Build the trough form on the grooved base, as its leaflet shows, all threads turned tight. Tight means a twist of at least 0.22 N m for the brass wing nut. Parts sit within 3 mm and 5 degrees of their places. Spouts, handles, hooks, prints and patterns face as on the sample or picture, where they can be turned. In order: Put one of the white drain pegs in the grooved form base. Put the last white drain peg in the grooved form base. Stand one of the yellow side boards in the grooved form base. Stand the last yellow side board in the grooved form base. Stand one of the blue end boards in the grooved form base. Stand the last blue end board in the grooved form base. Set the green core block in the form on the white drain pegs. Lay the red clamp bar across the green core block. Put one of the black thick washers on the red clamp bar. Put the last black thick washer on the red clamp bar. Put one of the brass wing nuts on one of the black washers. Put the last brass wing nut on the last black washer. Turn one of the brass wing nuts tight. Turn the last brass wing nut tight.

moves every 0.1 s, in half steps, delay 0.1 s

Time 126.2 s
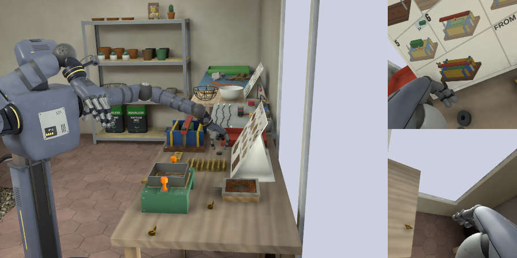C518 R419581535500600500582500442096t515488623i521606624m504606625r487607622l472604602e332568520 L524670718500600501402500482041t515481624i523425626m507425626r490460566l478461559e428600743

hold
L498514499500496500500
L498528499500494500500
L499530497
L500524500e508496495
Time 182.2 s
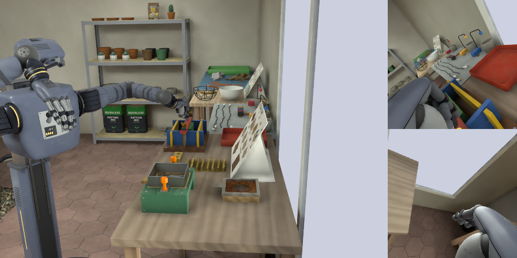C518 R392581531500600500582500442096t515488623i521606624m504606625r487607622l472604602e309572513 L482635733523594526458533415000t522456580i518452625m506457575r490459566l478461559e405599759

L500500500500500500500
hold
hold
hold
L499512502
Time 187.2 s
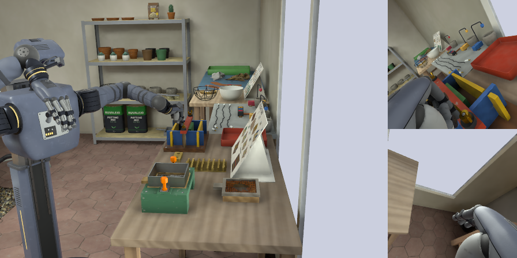C518 R391581531500600500582500442096t515488623i521606624m504606625r487607622l472604602e309573513 L476643736523594525458533415000t522456580i518454624m506457575r490459566l478461559e399600761

L526500474i500501499
L513500466
L496500462i500499500
L481500466
L468500479
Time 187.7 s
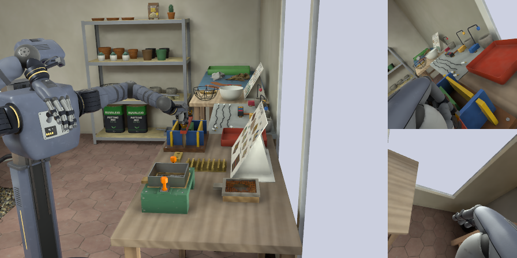C518 R392581531500600500582500442096t515488623i521606624m504606625r487607622l472604602e309573513 L481643731523594525459533415000t522456580i517453624m506457575r490459566l478461559e407599758

L463500495i499498500
L465500510
L472500525
L484500535
L499500538e468508512
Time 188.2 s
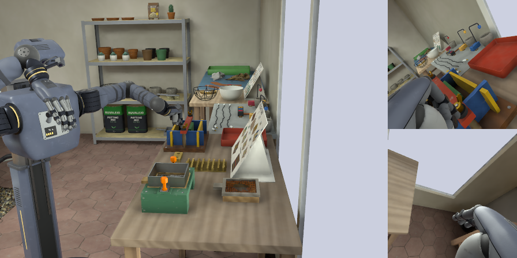C518 R392581531500600500582500442096t515488623i521606624m504606625r487607622l472604602e309573513 L474643730523594525458533415000t521456580i518454624m506457575r490459566l478461559e403599760

L517500533i499497501
L529502526i499493502
L534502510
L537500495i499495501
L524500492i499495501
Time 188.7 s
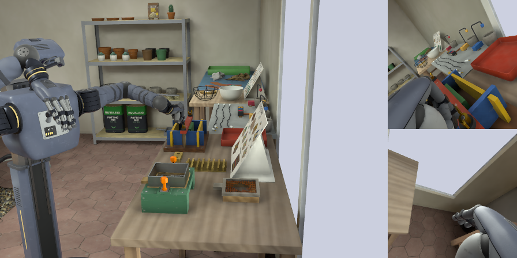C518 R391581531500600500582500442096t515488623i521606624m504606625r487607622l472604602e309573513 L477643737523594525458533415000t521456580i518454624m506457575r490459566l478461559e400600761

L510500495i499495501
Li499494501
hold
L502500497
L507500486i499495501
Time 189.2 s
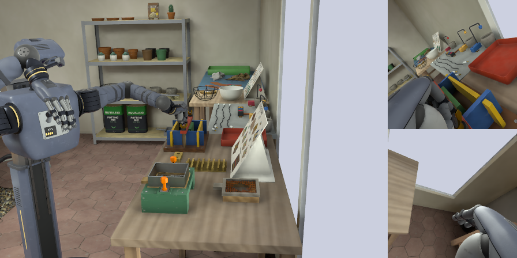C518 R391581531500600500582500442096t515488623i521606624m504606625r487607622l472604602e309573513 L480643736523594525458533415000t521456580i517451625m506457575r490459566l478461559e403600760

L510500473
L503500466
L493500467i499498501
L483500475
L479500481
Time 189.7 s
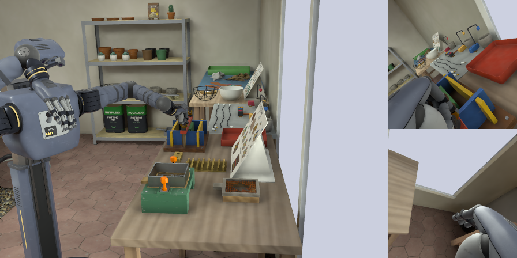C518 R392581531500600500582500442096t515488623i521606624m504606625r487607622l472604602e309573513 L481643730523594526459533415000t522456580i516446626m506457575r490459566l478461559e407599758

L480500490i501508498
Li501511497
L497498501i502513497
L508498503i502514496
L509498501i502513496
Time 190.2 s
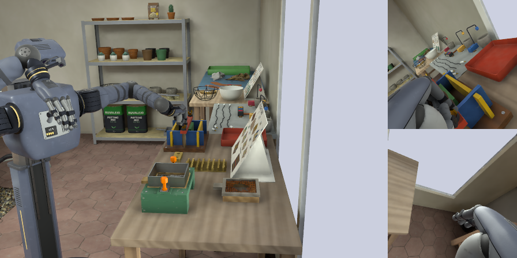C518 R392581531500600500582500442096t515488623i521606624m504606625r487607622l472604602e309573513 L480643728523594525458533415000t522456580i516443627m506457574r490459566l478461559e408599757

L504500498i502511497
L492500495i502511496
L481500492i501507498
L474500492i501507497
L474500492
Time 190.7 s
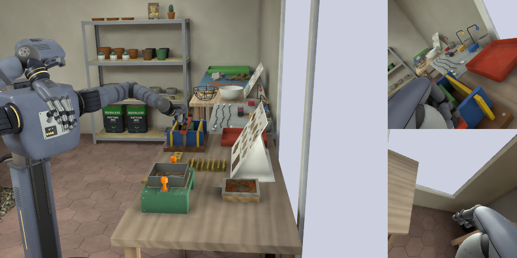C518 R392581532500600500582500442096t515488623i521606624m504606625r487607622l472604602e309573513 L480643728523594525459533415000t522456580i517451625m506457575r490459566l478461559e408599757

L474500495
L473500497
hold
hold
Li500509497
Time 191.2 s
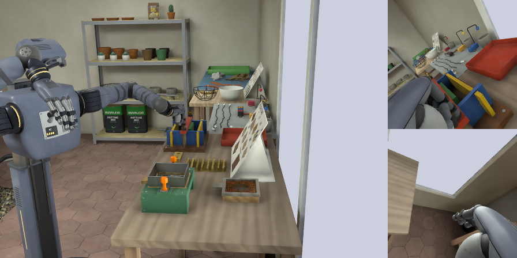C518 R393581531500600500582500442096t515488623i521606624m504606625r487607622l472604602e309573513 L478643728524594525458533415000t522456580i517449625m506457575r490459566l478461559e406599758

hold
L484498499i501511496
L501498506i502512495
L521494511i502513495
L519476508i502510496
L509456501i500502500
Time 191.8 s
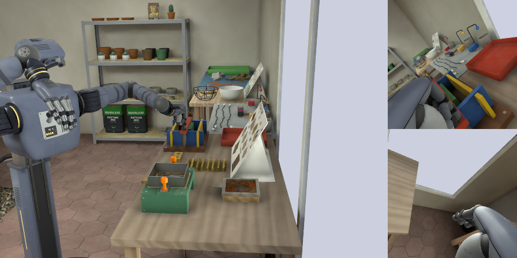C518 R392581531500600500582500442096t515488623i521606624m504606625r487607622l472604602e309573513 L480643729523594525458533415000t522456580i518459622m506457575r490459566l478461559e408599758

L495434497i499498501e497508501
L482420495i499498501e498500503
Re500500500 L476434494i500498501e495478504
Re500500500 L477458495i500498501e493460503
L483470493i500498501e492454502
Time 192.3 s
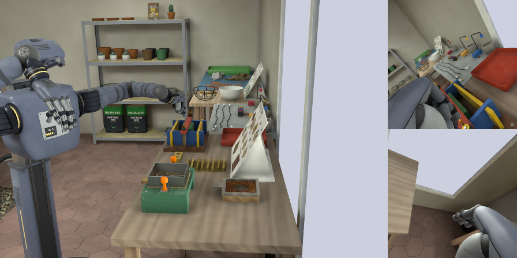C518 R392581531500600500582500442096t515488623i521606624m504606625r487607622l472604602e309573513 L478627728523594525458533415000t521456580i518455623m506457575r490459566l478461559e407598758

L484472492i499498501e493454500
L484472492e494458498
L481470492e491460499
L466456490e479438499
L449438483e467416495
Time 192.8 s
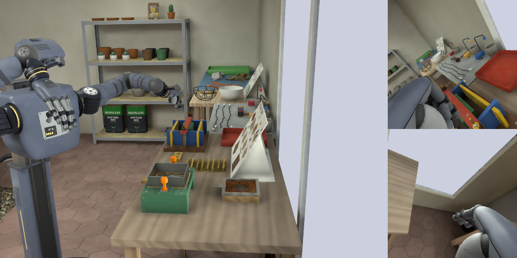C518 R392581531500600500582500442096t515488623i521606624m504606625r487607622l472604602e309573513 L473619726523594525458533415000t522456580i517454624m506457574r490459566l478461559e405586758

L447438479e468420491
L455452480e472440491
L474474488e483464493
L492492497
hold
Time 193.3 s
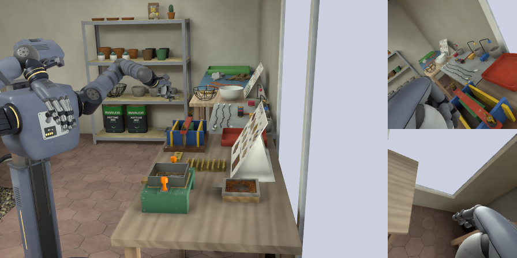C518 R391581531500600500582500442096t515488623i521606624m504606625r487607622l472604602e309573513 L461606721523594526458533415000t522456580i517454624m506457574r490459566l478461559e398569756

hold
hold
L498498499t499500504i499494502m500500501
Lt498504522i498480505m499498515r500502508l501501503
Lt496523540i500459504m498485536r499496532l501502520
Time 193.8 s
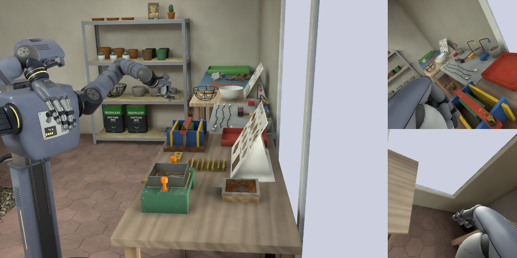C518 R392581531500600500582500442096t515488623i521606624m504606625r487607622l472604602e309573513 L461606721523594525458533415000t521456581i517452624m506457575r490459566l478461559e398568756

Lt495547538i502455500m498453546r497464553l498485542
Lt496548521i503466497m499442533r495440545l494450543
Lt498534503i504478495m500461513r498442521l494438522
Lt499515497m500479501r502470503l496452500
Lm500491499r501486498l500480494
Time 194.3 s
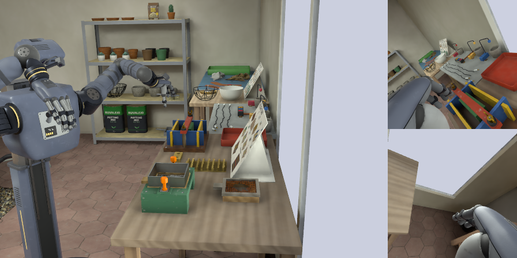C518 R392581531500600500582500442096t515488623i521606624m504606625r487607622l472604602e309573513 L461606722523594525458533415089t515506625i519402627m504403626r486407624l473418610e398568756

Ll500493497
Ll500497498
Lm500499500l500498499
hold
hold
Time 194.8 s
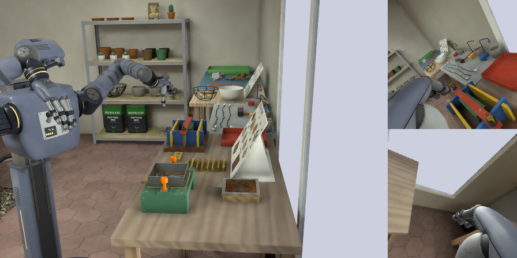C518 R392581531500600500582500442096t515488623i521606624m504606625r487607622l472604602e309573513 L461606722523594525458533415096t515512623i521399626m504394625r487393622l472397603e398568756

hold
hold
hold
hold
hold
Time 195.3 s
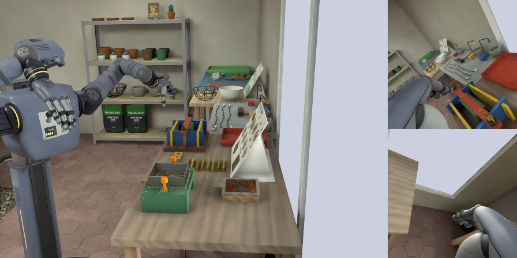C518 R392581531500600500582500442096t515488623i521606624m504606625r487607622l472604602e309573513 L461606721523594525458533415096t515512623i521398626m504393625r487393622l472396602e398568756

hold
hold
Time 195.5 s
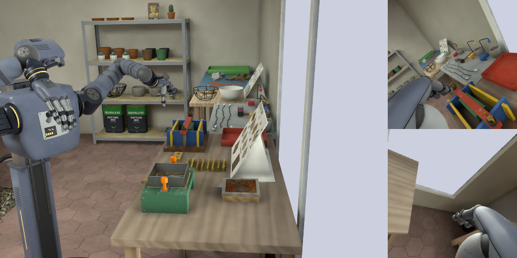C518 R392581531500600500582500442096t515488623i521606624m504606625r487607622l472604602e309573513 L461606721523594525458533415096t515512623i521398625m504393625r487393622l472396602e398568756

hold
hold
hold
hold
hold
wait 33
done
